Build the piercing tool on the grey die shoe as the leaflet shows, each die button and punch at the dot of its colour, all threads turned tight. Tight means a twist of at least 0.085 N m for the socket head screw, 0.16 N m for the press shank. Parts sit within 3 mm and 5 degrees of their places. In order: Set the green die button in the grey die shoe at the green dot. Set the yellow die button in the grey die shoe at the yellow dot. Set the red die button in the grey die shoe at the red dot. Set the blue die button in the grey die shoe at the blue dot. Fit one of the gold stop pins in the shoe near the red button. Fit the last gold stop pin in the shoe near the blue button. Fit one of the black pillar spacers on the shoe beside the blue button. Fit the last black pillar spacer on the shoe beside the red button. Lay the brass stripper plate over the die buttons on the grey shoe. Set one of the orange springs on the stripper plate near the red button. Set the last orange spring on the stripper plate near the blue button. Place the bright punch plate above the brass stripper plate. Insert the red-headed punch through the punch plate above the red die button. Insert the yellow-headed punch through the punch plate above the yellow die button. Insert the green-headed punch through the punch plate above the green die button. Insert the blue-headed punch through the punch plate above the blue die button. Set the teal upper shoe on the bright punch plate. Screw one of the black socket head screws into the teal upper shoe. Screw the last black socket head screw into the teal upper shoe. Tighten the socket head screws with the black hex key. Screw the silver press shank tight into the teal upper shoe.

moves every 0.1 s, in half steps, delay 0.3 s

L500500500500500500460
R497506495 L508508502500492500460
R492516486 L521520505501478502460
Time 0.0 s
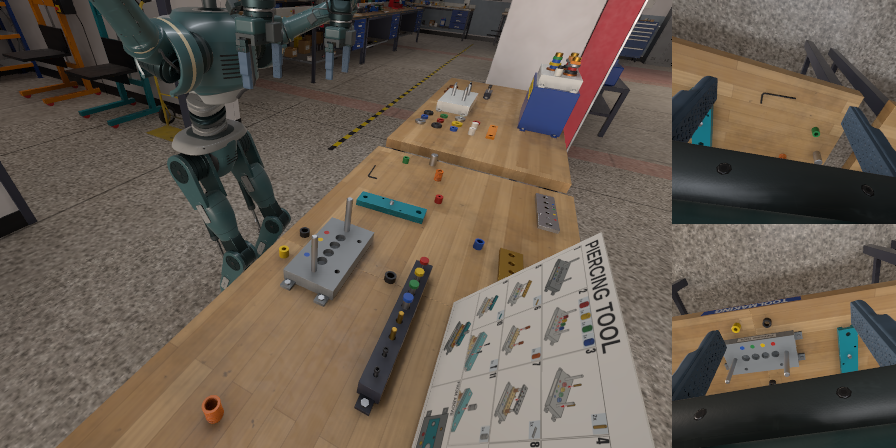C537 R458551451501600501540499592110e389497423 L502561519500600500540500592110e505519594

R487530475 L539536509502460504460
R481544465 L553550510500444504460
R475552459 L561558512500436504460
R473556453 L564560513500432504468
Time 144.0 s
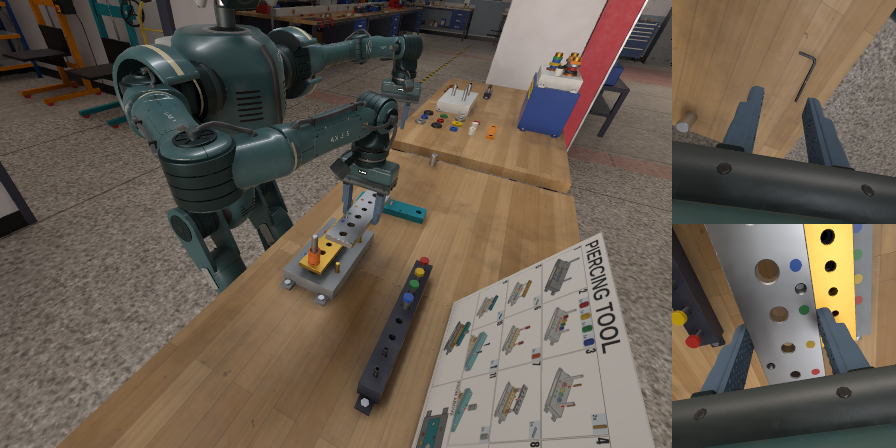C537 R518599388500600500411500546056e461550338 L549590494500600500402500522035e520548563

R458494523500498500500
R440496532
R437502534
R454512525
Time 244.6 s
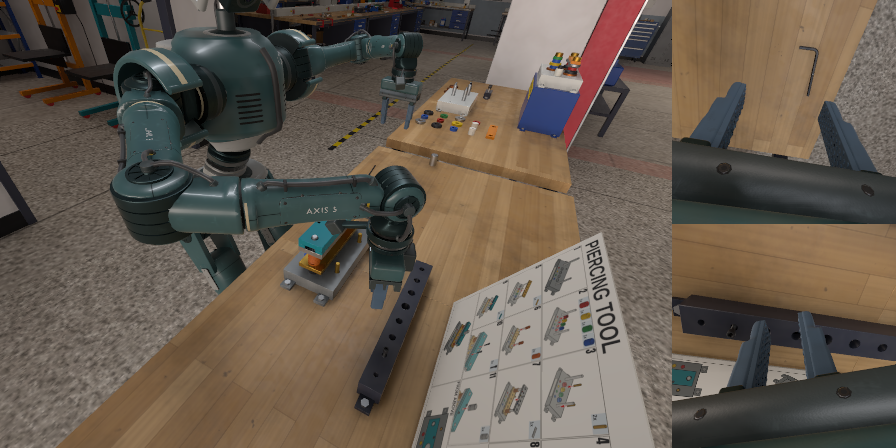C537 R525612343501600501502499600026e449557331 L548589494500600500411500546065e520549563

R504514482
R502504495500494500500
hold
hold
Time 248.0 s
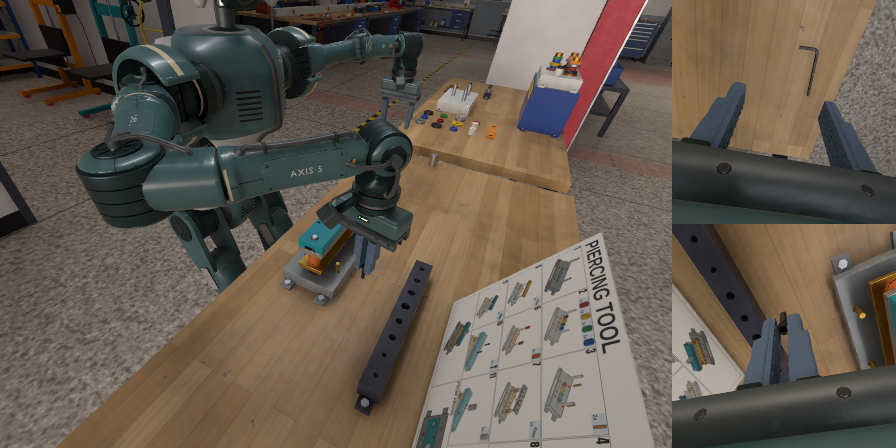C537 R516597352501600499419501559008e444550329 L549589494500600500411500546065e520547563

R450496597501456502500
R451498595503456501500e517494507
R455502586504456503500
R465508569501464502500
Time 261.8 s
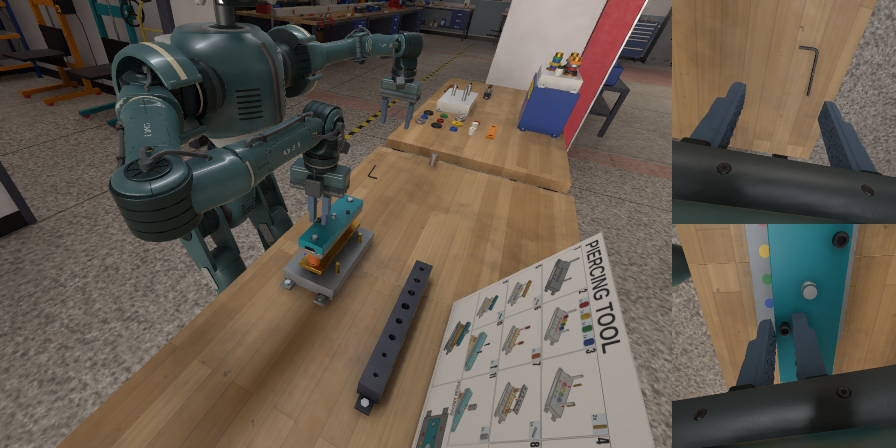C537 R496605390501600499597499476016e449557331 L549589494500600500411500546065e520547563

R500500500500388500500e499490498
R500500500500386500500
R500500500500386500500
R500500500498386501500
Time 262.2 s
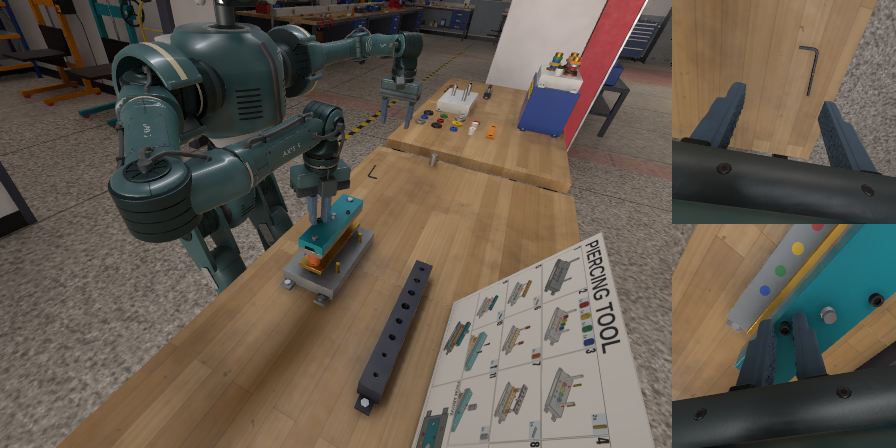C537 R496605390500600499584500554016e449557331 L549589494500600500411500546065e520547563

R500500500498386501500
R500500500500388500500
R500500500500386500500e500492500
R500500500500388500500
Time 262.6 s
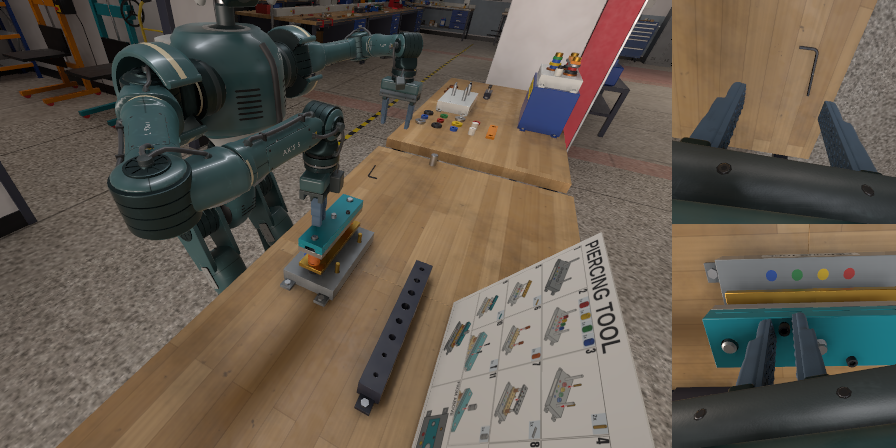C537 R496605390501600498516501599016e449556331 L549589494500600500411500546065e520547563

R500500500500386500500
R500500500498386501500
R500500500498386501500
R500500500500386500500e501492502
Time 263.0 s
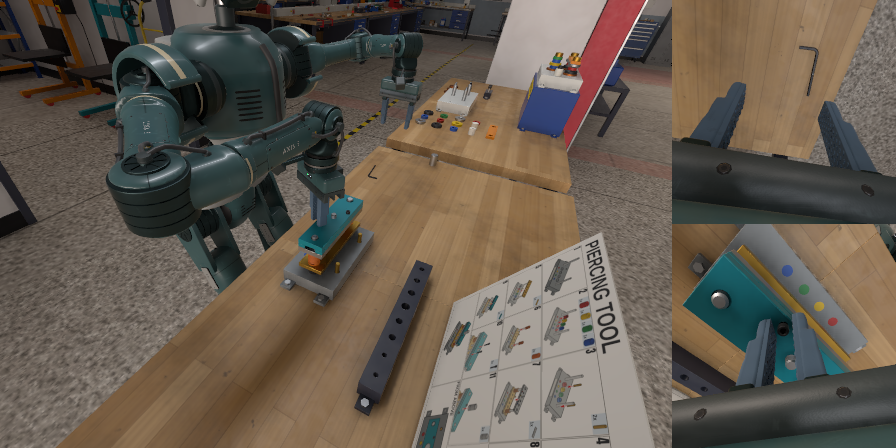C537 R496605390501600499437502578016e449555331 L549589494500600500411500546065e520547563

R500500500500388500500
R500500500500386500500
R500500500500386500500
R500500500498386501500
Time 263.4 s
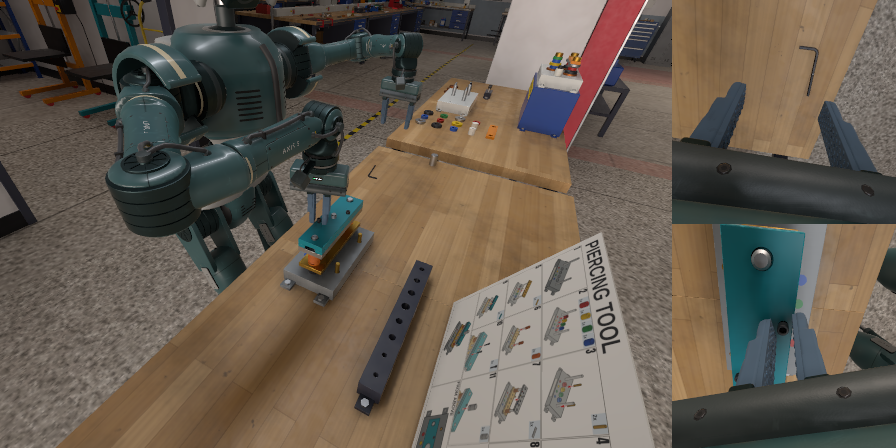C537 R496605390502600498400502504016e449555331 L549589494500600500411500546065e520547563

R500500500498386501500e499496498
R500500500500386500500
R500500500500388500500
R500500500500386500500
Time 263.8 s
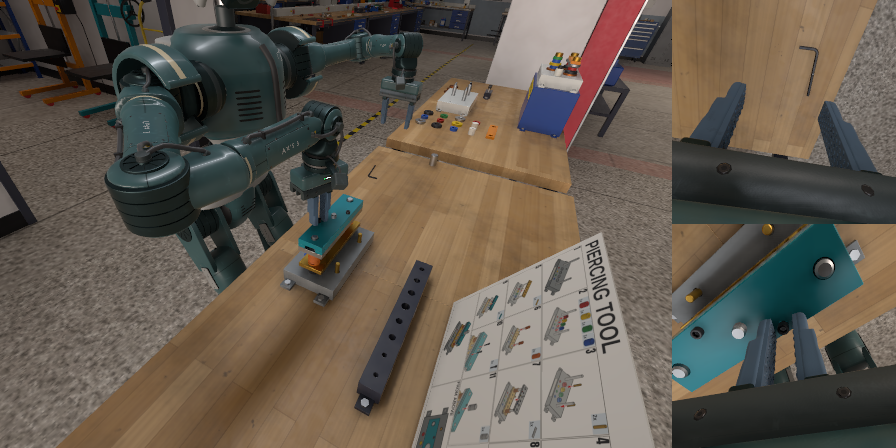C537 R496605390502600499431500428016e449555331 L549589494500600500411500546065e520547563

R500500500500386500500e501494502
R500500500498392501500
R500500500500410500500
R500500500500434500484
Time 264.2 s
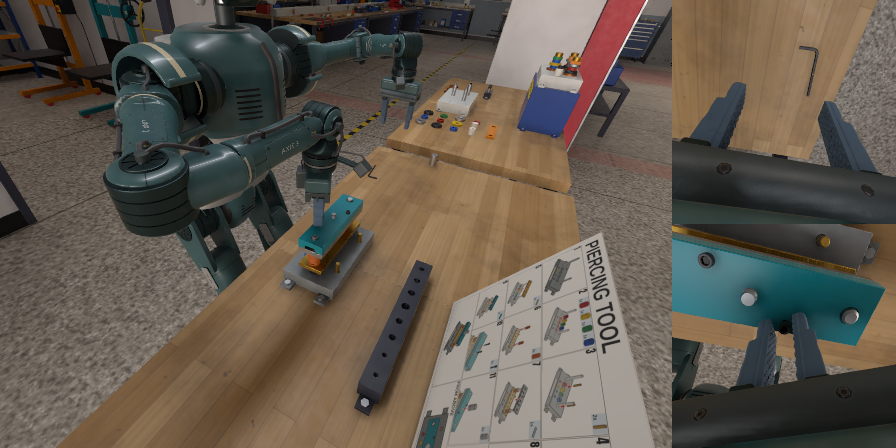C537 R496605390502600499508499400016e449554331 L549589494500600500411500546065e520547563

R500500500500466500500
hold
R499500503500498500500
hold
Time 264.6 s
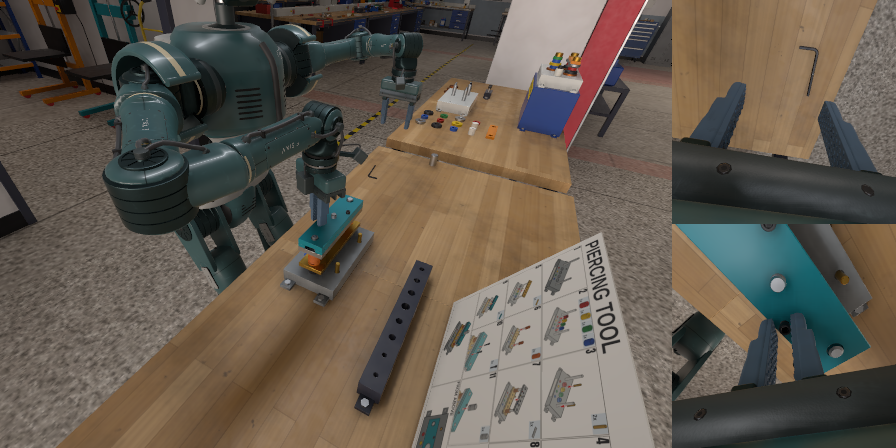C537 R496605390501600499563498422010e449554331 L549589494500600500411500546065e520546563

hold
R499500503501544502500
R499500503503588501500e501500502
R499500503502606499500
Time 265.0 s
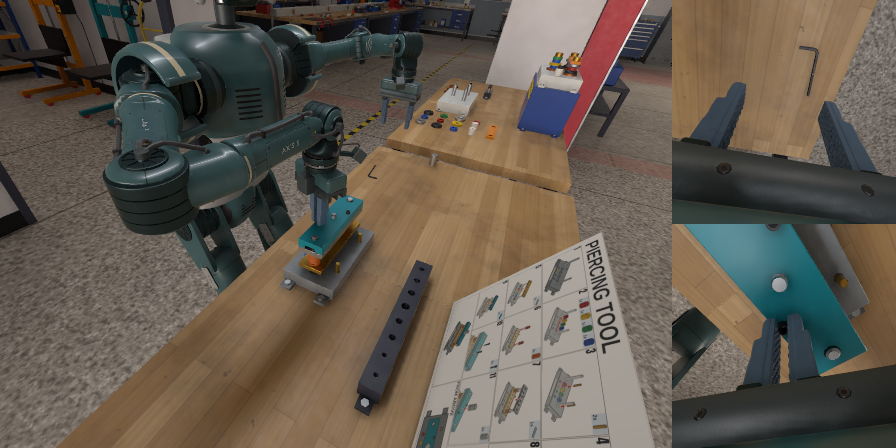C537 R496605390501600499564498424008e449554331 L549589494500600500411500546065e520546563

R499500503502606499500
R501500502502608499500
R500500500502608499500e501494502
R500500500502606499500
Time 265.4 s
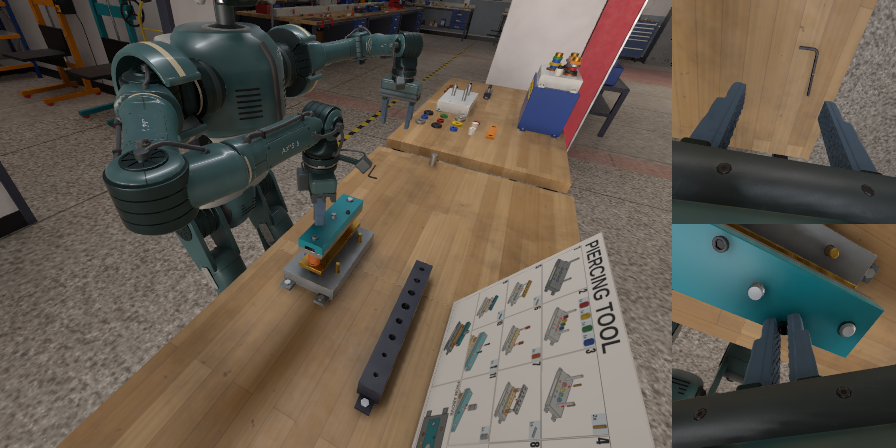C537 R496605390501600499510499400008e449554331 L549589494500600500411500546065e520546563

R500500500502606499500
R500500500502604499500
R500500500502606499500
R500500500500606500500
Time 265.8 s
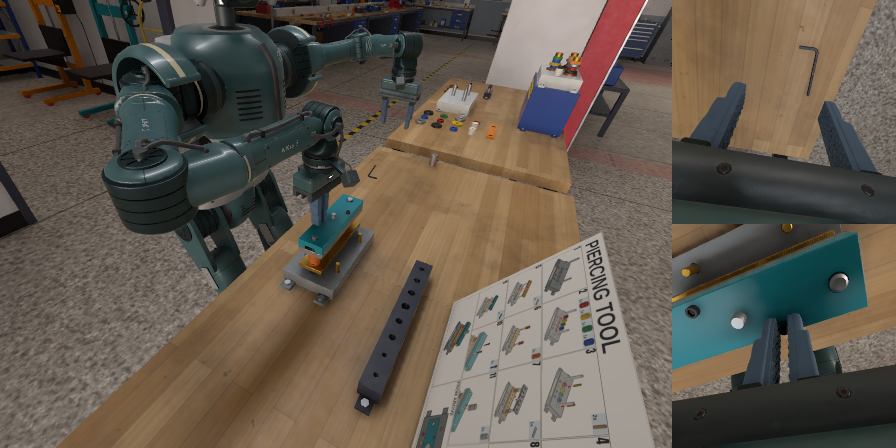C537 R496605390502600499436501423008e448554331 L549589494500600500411500546065e520547563

R500500500500606500500
R500500500502606499500e501498502
R500498500502606499500
R498498501502606499500
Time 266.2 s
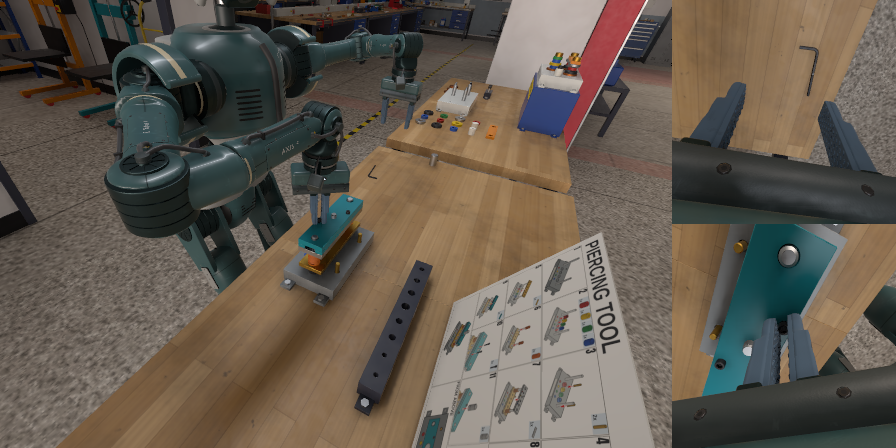C537 R496605390502600499400502491008e449555331 L549589494500600500411500546065e520547563

R498498501502606499500
R498498501502606499500e500498500
R498498501501606502500
R498498501501606502500
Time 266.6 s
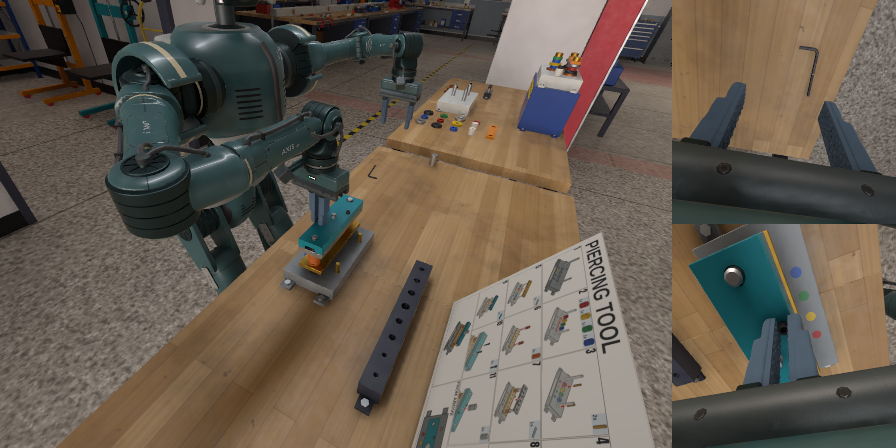C537 R496605390502600499424503565008e449555331 L549589494500600500411500546065e520546563

R498498501502604499500
R498498501502606499500
R498498501502606499500e500498500
R498498501503606501500
